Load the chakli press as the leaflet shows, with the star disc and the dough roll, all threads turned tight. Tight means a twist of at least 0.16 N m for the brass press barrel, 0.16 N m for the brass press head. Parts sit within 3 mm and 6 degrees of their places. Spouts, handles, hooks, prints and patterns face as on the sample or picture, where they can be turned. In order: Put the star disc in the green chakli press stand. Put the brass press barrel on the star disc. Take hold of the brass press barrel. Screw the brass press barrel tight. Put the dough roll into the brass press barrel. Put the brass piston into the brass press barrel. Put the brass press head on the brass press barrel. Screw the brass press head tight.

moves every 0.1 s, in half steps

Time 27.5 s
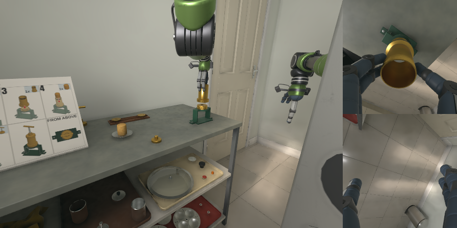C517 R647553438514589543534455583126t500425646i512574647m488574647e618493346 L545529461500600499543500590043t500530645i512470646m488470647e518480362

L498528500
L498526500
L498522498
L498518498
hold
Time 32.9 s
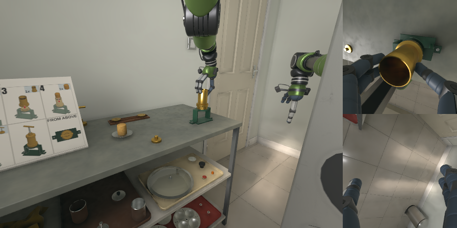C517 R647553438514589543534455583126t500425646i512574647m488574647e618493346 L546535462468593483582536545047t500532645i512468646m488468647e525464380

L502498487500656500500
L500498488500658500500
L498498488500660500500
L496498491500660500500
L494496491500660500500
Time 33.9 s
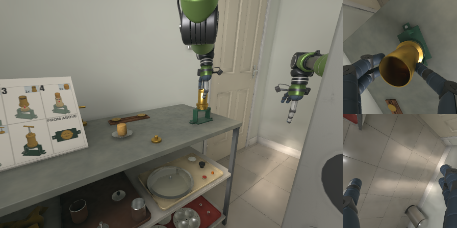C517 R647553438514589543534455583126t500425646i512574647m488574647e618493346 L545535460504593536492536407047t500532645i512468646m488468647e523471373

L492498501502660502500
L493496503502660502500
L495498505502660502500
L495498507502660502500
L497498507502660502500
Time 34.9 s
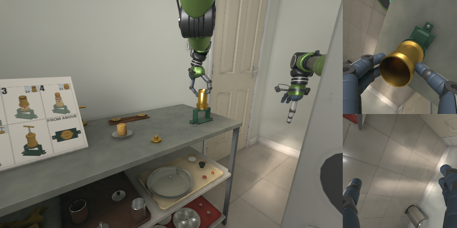C517 R647553438514589543534455583126t500425646i512574647m488574647e618493346 L544535462527593476428536559047t500533645i512469646m488469647e522466380

L509498502504658497500
L509498502504644497500
L508498500502624498500t500486497i500509498m500509498
L506498501502582498500t500495499i500503499m500503499
L504498499t500501500i500499500m500499500
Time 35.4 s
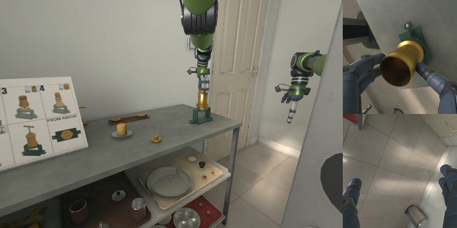C517 R647553438514589543534455582126t500425646i512574647m488574647e618493346 L545535462501593464496536593049t500534645i512468646m488468647e524463382

Lt500502500i500498500m500498500
Lt500503500i500497500m500497500
Lt500504500i500496500m500496500
Lt500505500i500494500m500494500
Lt500503500
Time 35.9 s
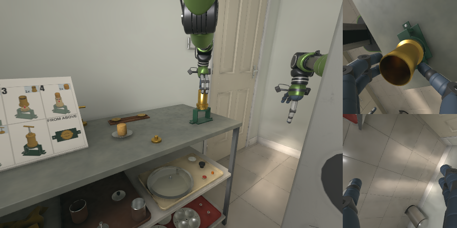C517 R647553438514589543534455582126t500425646i512574647m488574647e618493346 L545535462500593464500536593059t500539645i512463646m488463647e524462382

Li500497500
hold
hold
hold
L498498498
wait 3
L495498497500468500500
L493498495500432500500
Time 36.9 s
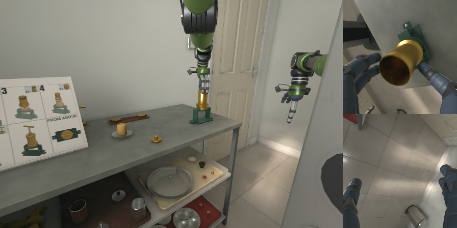C517 R647553438514589543534455583126t500425646i512574647m488574647e618493346 L545535462503593464493536593062t500540645i512461646m488461647e524462383

L493498493500392500500
L491498494500366500500
L491498494500352500500
L493498493500344502500
L495500493500342502500
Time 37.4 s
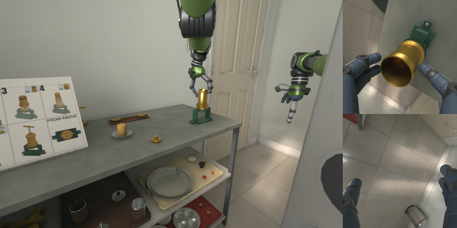C517 R647553438514589543534455583126t500425646i512574647m488574647e618493346 L545535461531593480422537551062t500540645i512461646m488461647e522466380

L495498493500342502500
L497498493500342500500
L496498491500340500500
L498498490498340500500
L500500490498340500500
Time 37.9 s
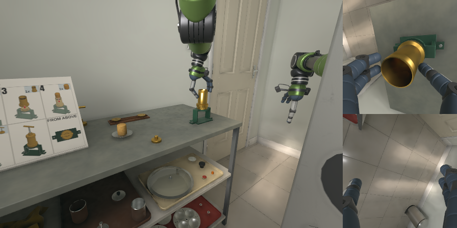C517 R647553438514589543534455582126t500425646i512574647m488574647e618493346 L545535461532593518419537455062t500540645i512461646m488461647e521470375

L500498492498342500500
L502500491498342500500
L503498493498342500500
L503498495498340500500
L503498495498340498500
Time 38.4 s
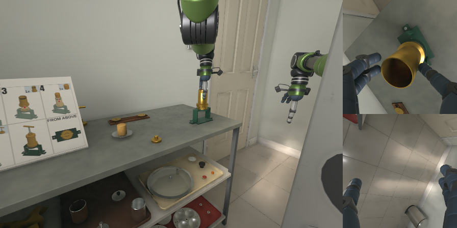C517 R647553438514589543534455583126t500425646i512574647m488574647e618493346 L545535461499593537502537407062t500540645i512461646m488461647e523471373

L504498497498340498500
L504500497498340498500
L504498499498340498500
L504498499500340498500
L504498501500340498500
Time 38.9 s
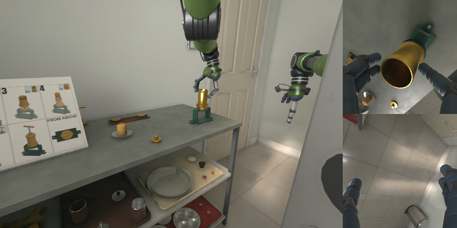C517 R647553438514589543534455583126t500425646i512574647m488574647e618493346 L545535461467593516583537458062t500540645i512461646m488461647e525468376

L502498502500340498500
L501498504500342498500
L498498502500342498500
L497498505502344498500
L496498503502356498500
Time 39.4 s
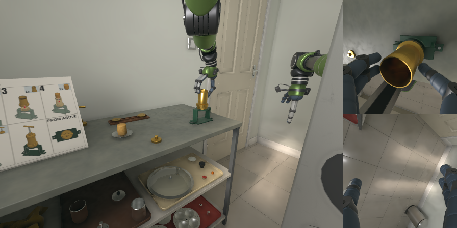C517 R647553438514589543534455583126t500425646i512574647m488574647e618493346 L545535462470593479576536553062t500540645i512461646m488461647e526464381

L496498503502376500500t500496500i500504500m500504500
L498498500502418500500t500495500i500505500m500505500
Li500505500m500505500
Lt500495500i500505500m500505500
Lt500495500i500505500m500505500
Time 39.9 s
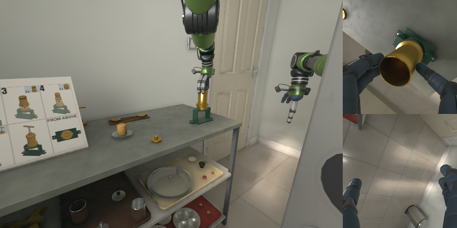C517 R647553438514589543534455583126t500425646i512574647m488574647e618493346 L545535462483593469545536582052t500535645i512466646m488466647e525463382

Lt500500501i500500501m500501500
Lt500494499i500505499m500505499
Lt500487497i500510498m500510498
Lt500482495i500514497m500514497
L500498498500506500500m500514497
L501498496500534500500t500483496i500515497m500515497
L503496493500568500500
L502496491500604500500
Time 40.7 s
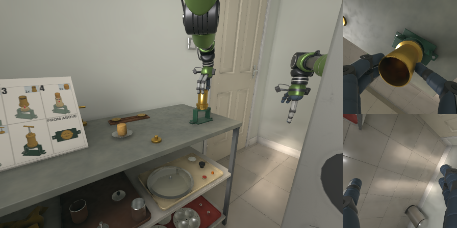C517 R647553438514589543534455583126t500425646i512574647m488574647e618493346 L546535462478594472556535575048t500532645i512467646m488467647e525463382

L502498491500632500500
L502498489500648500500
L500498490500656500500
L500498488500658500500
L498498490500658500500
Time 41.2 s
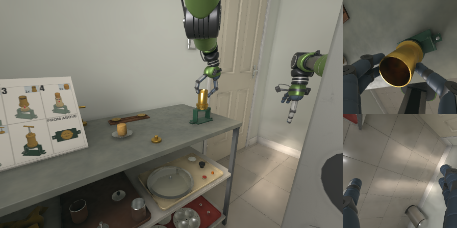C517 R648553438514589543534455582126t500425646i512574647m488574647e618493346 L546535461464593502593536497048t500533645i512468647m488468647e525467378

L496498491498660500500
L494498491498660500500
L493498493500660502500
L491498494500658502500
L491498496500658502500
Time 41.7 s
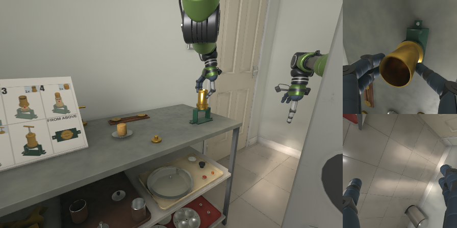C517 R647553438514589543534455582126t500425646i512574647m488574647e618493346 L545535461485593533540536416048t500533645i512468647m488468647e523471374

L489498498500658502500
L490498500500660502500
L490498502500660502500
L491498504502660502500
L493498505502660502500
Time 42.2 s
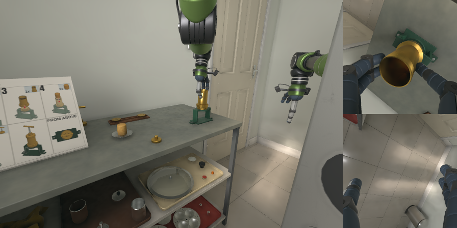C517 R647553438514589543534455583126t500425646i512574647m488574647e618493346 L545535461522593529445536425048t500533645i512468647m488468647e522471374

L493498507502660502500
L495498507502660502500
L498498509502660502500
L500498508504660499500
L501498508504660499500
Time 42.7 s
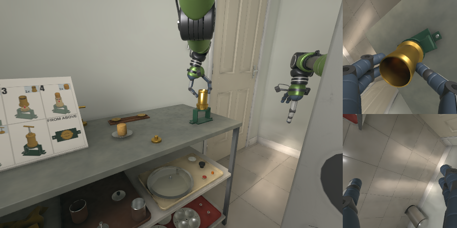C517 R647553438514589543534455583126t500425646i512574647m488574647e618493346 L544536461536593494408536513048t500533645i512469647m488468647e522467378

L503498507504660499500
L505498505504662499500
L507498505504658499500
L507498503502646498500
L506498501502624498500t500486497i500510498m500510498
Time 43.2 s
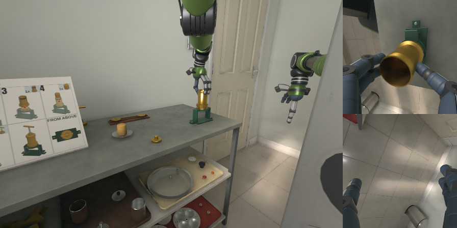C517 R647553438514589543534455583126t500425646i512574647m488574647e618493346 L545536462512593466467536587048t500534645i512469647m488469647e523463382

L504498501502582498500t500495499i500503499m500503499
Lt500501500i500499500m500499500
Lt500502500i500498500m500498500
Lt500503500i500497500m500497500
Lt500504500i500496500m500496500
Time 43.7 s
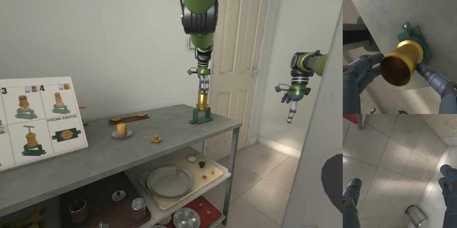C517 R647553438514589543534455582126t500425646i512574647m488574647e618493346 L545536462500593464500536593053t500536645i512466647m488466647e524462383

Lt500505501i500494500m500495500
Lt500503501i500496500
hold
L497498496500494500500
L497498496500468500500
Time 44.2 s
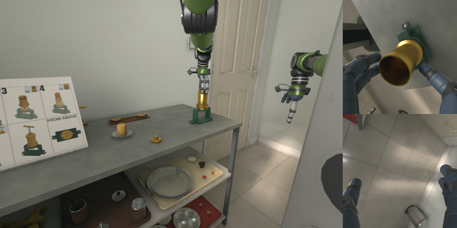C517 R647553438514589543534455582126t500425646i512574647m488574647e618493346 L545536462501593464499536593062t500540646i512461647m488461647e524462383

L495498495500432500500
L493498495500396500500
L491498494500368500500
L491498494500352500500
L493498493500344500500
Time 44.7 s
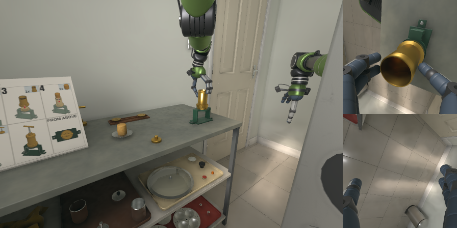C517 R647553438514589543534455583126t500425646i512574647m488574647e618493346 L545535462526593474435537566062t500540646i512461647m488461647e523465381

L495498493500342502500
L495498493500342502500
L496498491500340502500
L496500491500340500500
L498500490498340500500
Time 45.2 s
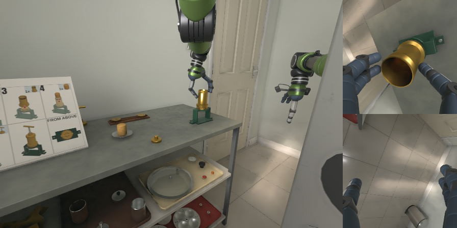C517 R647553438514589543534455583126t500425646i512574647m488574647e618493346 L545536461535593511411537473062t500540646i512461647m488461647e521470376

L500500490498342500500
L500498492498342500500
L502498491498342500500
L503498493498340500500
L503498495498340500500
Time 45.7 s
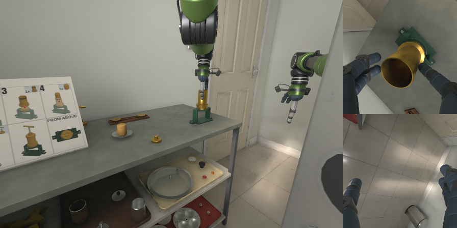C517 R647553438514589543534455583126t500425646i512574647m488574647e618493346 L545536461507593536482537409062t500540646i512461647m488461647e522472373

L503498495498340498500
L504498497498340498500
L504498497498340498500
L504498499498340498500
L504498499500340498500
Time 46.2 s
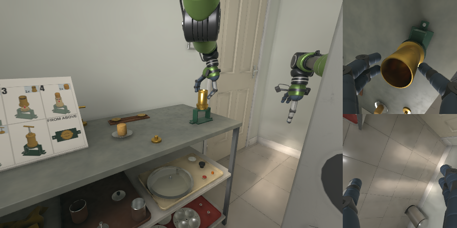C517 R647553438514589543534455583126t500425646i512574647m488574647e618493346 L545535462472593523572537442062t500540646i512461647m488461647e524469375

L504498501500340498500
L502498502500342498500
L501498504500342498500
L498498502500342498500
L497498505502344498500
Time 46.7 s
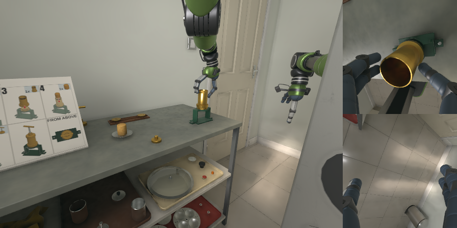C517 R647553438514589543534455583126t500425646i512574647m488574647e618493346 L545536462466593486586537536062t500540646i512461647m488461647e526464380

L496498503502356498500
L497498505502376498500t500496500i500504500m500504500
L498498500502418500500t500495500i500505500m500505500
Lt500495500i500505500m500505500
Lt500495500i500505500m500505500
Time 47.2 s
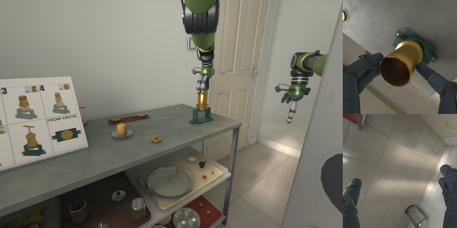C517 R647553438514589543534455583126t500425646i512574647m488574647e618493346 L545536462482593469546536581053t500536646i512465647m488466647e525462382

Lt500495500i500505500m500505500
Lt500499500i500505500m500501500
Lt500494499i500504499m500505499
Lt500487497i500509498m500510498
Lt500481495i500513497m500514497
L500498498500506500500i500513497
L501498496500530500500t500482495i500515497m500515497
L501498494500562500500
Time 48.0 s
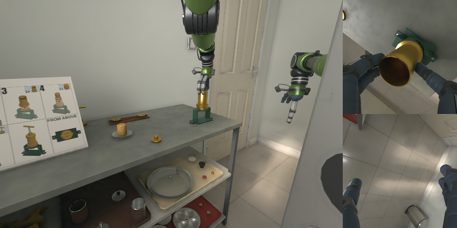C517 R647553438514589543534455583126t500425646i512574647m488574647e618493346 L545536462481593470549536580047t500532645i512468647m488468647e525463382

L503498493500598500500
L502498491500624500500
L502498489500638500500
L500498490500644500500
L500498490500648500500
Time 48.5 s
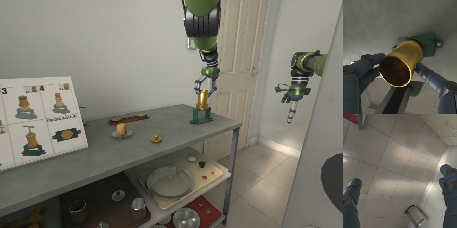C517 R648553438514589543534455583126t500425646i512574647m488574647e618493346 L546536461465593492591536522047t500533645i512468647m488468647e526466379

L498498490500650500500
L496498491500650500500
L494498491498648500500
L495498493498648500500
L493498493500648500500
